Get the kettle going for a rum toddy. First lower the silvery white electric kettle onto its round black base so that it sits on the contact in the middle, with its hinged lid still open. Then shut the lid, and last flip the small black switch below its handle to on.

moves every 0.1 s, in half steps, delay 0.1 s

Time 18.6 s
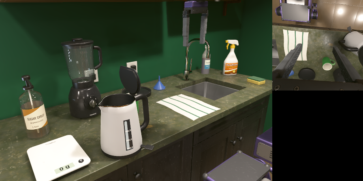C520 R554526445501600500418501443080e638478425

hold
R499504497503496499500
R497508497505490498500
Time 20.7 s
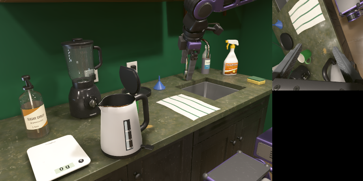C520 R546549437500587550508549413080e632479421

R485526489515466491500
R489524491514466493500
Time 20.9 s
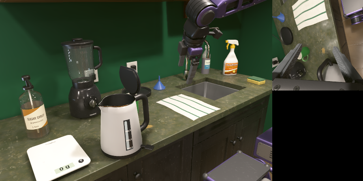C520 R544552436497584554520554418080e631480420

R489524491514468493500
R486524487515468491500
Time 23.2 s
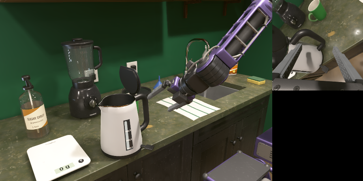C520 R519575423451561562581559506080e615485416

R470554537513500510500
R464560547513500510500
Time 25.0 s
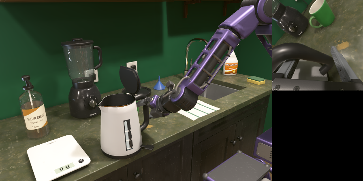C520 R502593444446550568574566510070e595497417

R498482499494506508500
R498478495493504510500
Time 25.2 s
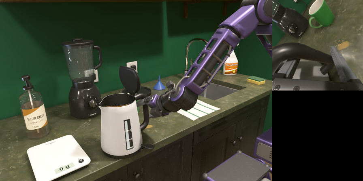C520 R502592444447550568573568508067e595497417

R499464497493504512500
R499454497
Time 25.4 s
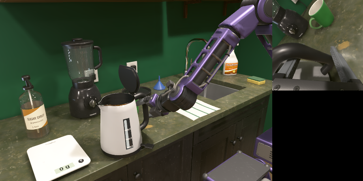C520 R502591444447550569573568506067e596496417

R499456497493502510500
R499464497
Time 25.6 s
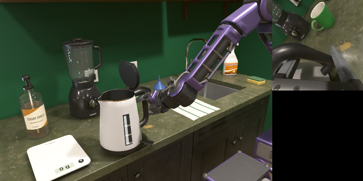C520 R502587444448549569572569505067e597495417

R500476500493500510500
hold
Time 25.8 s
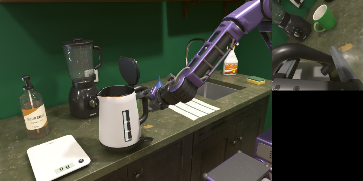C520 R502584444448549570572570505067e599494417

R501494498494500508500
hold
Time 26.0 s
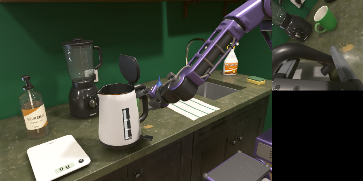C520 R502583444447549569571570505067e600493417

hold
hold
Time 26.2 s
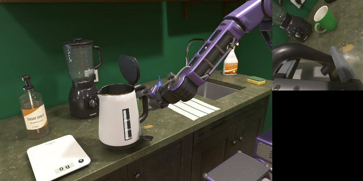C520 R502583444447548570571570505067e599494417

R506478507
R512462516494502508500
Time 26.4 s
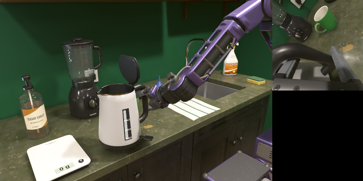C520 R502583444447548570571570505067e599494417

R517444525494504508500
R519438530494504508500
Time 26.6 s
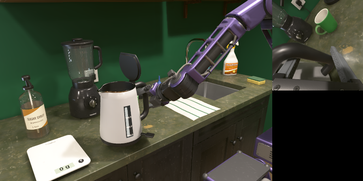C520 R503580446447548570571570505067e602492418

R525426546494504508500
R530424561496506509500
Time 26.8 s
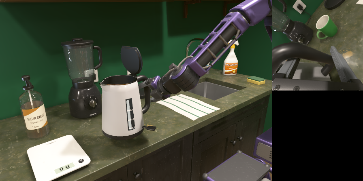C520 R505574449448548571571570505067e606489419

R528436576496508509500
R526454590494508508500
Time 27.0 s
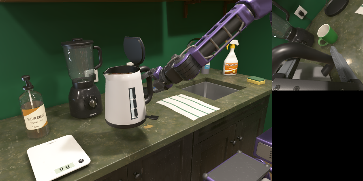C520 R508566456450547573571570504067e612486421

R522474604492510508500
R520486607494510508500
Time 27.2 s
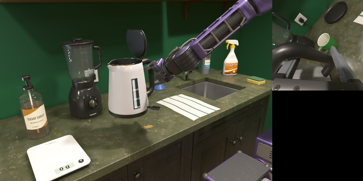C520 R511562466452547574571570502067e616484423

R518492607494510508500
R520492607494510508500
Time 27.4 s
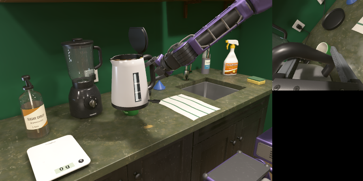C520 R513561478455546576571570500067e616484426

R518492607494510508500
R518494607494510508500
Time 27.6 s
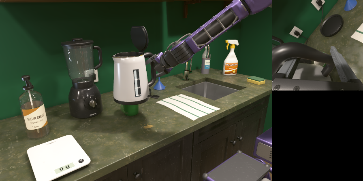C520 R515561490457546578571570497068e616485428

R517494604494510508500
R516494601494510508500
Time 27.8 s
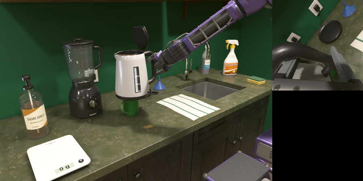C520 R517561501461546579571570494068e615485431

R513498593494508508500
R509498583493506510500
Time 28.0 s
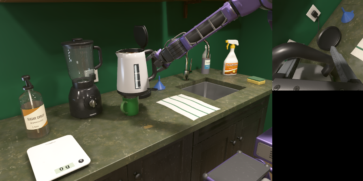C520 R518561513464547581571570491068e613487435

R504498570495506511500
R502498555496504509500
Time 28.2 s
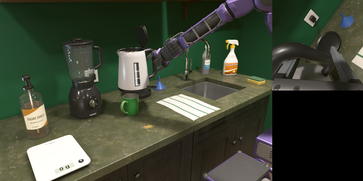C520 R519562523466547581570570489068e611488438

R501498538
R502496525494502508500
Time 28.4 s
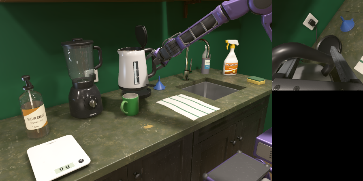C520 R520562529467546582570570488068e609490440

R501492512
hold
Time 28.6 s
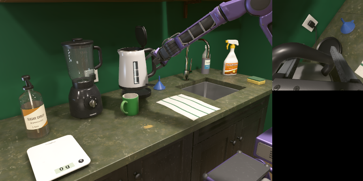C520 R520563533468547582570570488068e608491442

hold
hold
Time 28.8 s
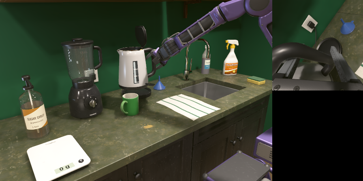C520 R520563533468547582570570487068e608491442

R500494500
R503502512496502509500
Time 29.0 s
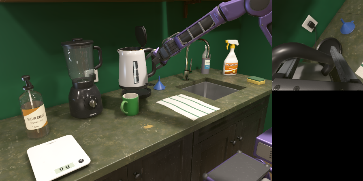C520 R520563533468547582570570487068e608491442

R506510527496506509500
R511518540496508509500
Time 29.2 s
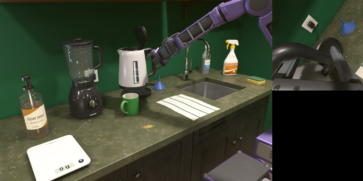C520 R520563534468547583570570487068e607491442

R512522547496510509500
R514528557494512508500
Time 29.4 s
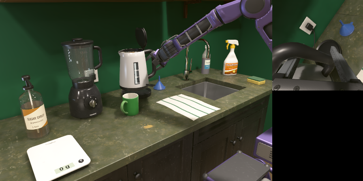C520 R521566539471546584570570485068e605493444

R514532561494512508500
R517532566496512509500
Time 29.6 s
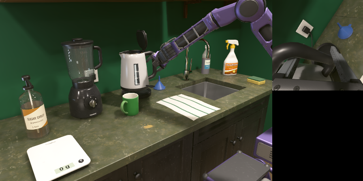C520 R522570545474547585569570482068e602496447

R516530564497512507500
R513528560496510509500
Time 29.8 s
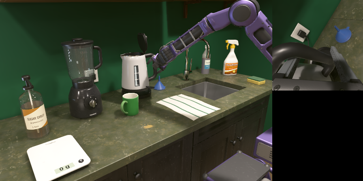C520 R524574552478547586568570479068e599500451

R510526557496506509500
R508520552496504509500
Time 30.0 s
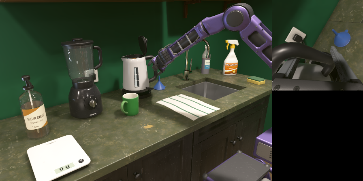C520 R526578559482547586568570476068e596504455

R505518544496504509500
R503518528
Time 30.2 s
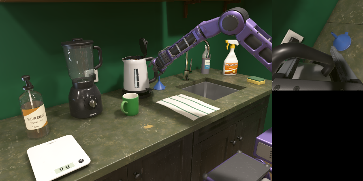C520 R526582565484547587567569475068e594508459

R501520513
R501516503
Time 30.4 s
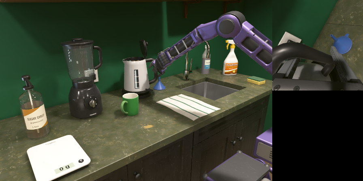C520 R527585569485548587567569474068e593510461

R500510500
R499506497499498508500
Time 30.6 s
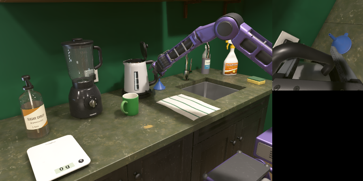C520 R527587570485548587567569474068e592512462

R497504497498498505503
R500504496497496503500
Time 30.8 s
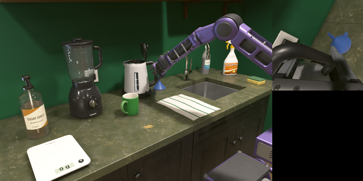C520 R527588570484547587567570474068e591512462

R501506498496496498503
R501508498497496497500
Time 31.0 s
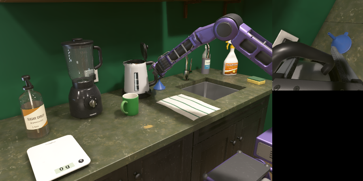C520 R527588570483547586567570475071e592512462

R500508500497496497503
R503508499497498497500
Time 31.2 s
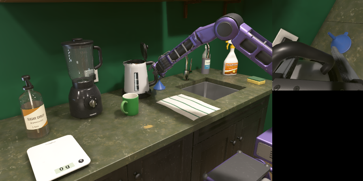C520 R527589570483548586569569475073e592512462

R502508501500498496500
R500510500501496494500
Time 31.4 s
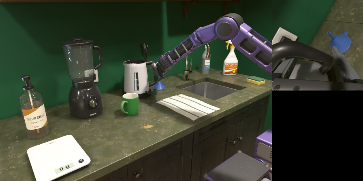C520 R527590570482549585570567475076e592512463

R501512498498496495504
R503504493500498496500
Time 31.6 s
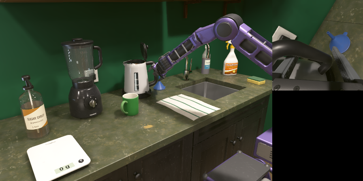C520 R527591570482549585571566477076e592513463

R505496483500498496500
R506486468
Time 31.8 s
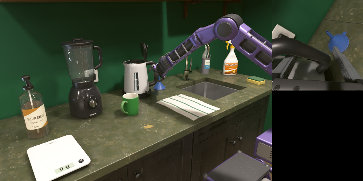C520 R527591569482550585573565477080e592512463

R511476457
R511468446
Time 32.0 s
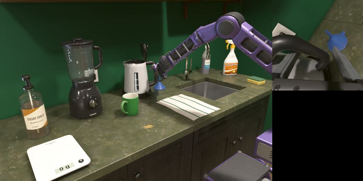C520 R528590566482550585574564477080e593510461

R514462438
R512464438
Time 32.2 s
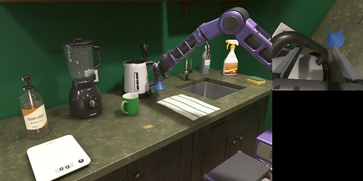C520 R529587560482550585574564477080e595506457

R513466442
R511470450
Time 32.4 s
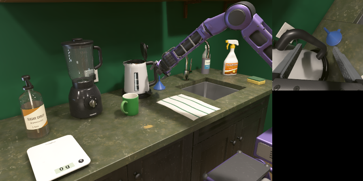C520 R531582553482550585573564478080e598501452

R510474458
R506482468
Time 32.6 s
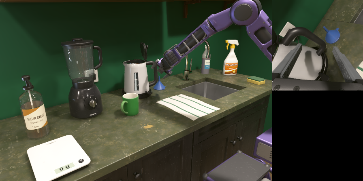C520 R532579548482550585574564478080e601497449

R505488478
R504494491
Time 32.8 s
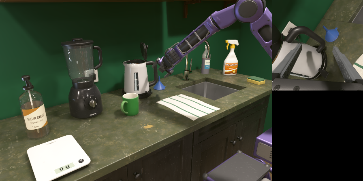C520 R533577544482550585574564478080e603495447

hold
hold
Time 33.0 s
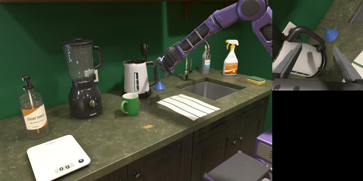C520 R533576543482550585574564477080e604494446

hold
R498482505500496500488
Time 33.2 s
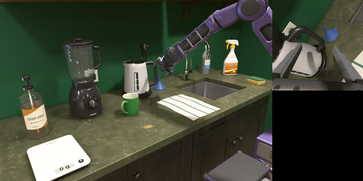C520 R533576543482550585574564477080e604494446

R494460508500490500467
R494436515499484502500
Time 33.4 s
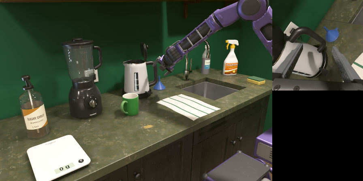C520 R533573543481550584574564479068e604494446

R490422517499482502461
R489412519502478501500
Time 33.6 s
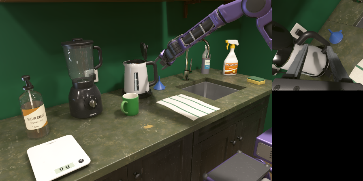C520 R532566545475551583575564483040e608492446

R487410520502478501473
R484412521500480500500
